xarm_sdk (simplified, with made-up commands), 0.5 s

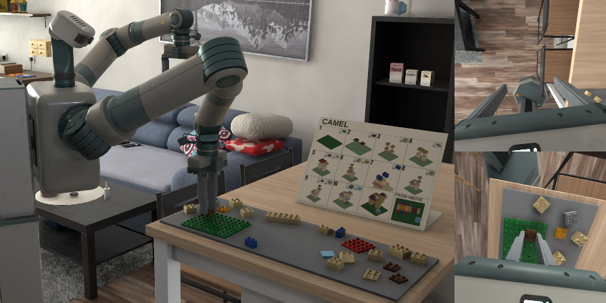R 408 -249 937, 1 -1 -100, 88 48 0, 30. L 518 269 1204, 0 0 -100, 58 -82 0, 128. Base. Camera -225 -1763 1546, 40 88 -26, 91 -41 1
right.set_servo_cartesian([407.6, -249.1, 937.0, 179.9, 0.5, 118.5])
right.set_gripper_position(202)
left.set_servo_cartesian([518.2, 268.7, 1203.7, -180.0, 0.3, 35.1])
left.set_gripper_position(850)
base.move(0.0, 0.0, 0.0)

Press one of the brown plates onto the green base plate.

right.set_servo_cartesian([405.7, -245.3, 930.7, 179.8, 0.2, 118.6])
right.set_gripper_position(0)
left.set_servo_cartesian([518.1, 268.0, 1203.9, -180.0, 0.3, 35.1])
base.move(0.1, 0.2, 0.0)
